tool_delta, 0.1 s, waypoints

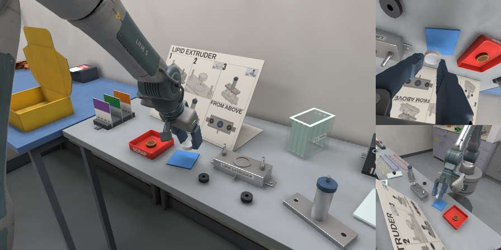R -24 400 656, 18 87 45, -83 -11 54, 33. Camera 473, -2 47 88, 100 4 0

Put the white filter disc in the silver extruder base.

R485424473503499505494
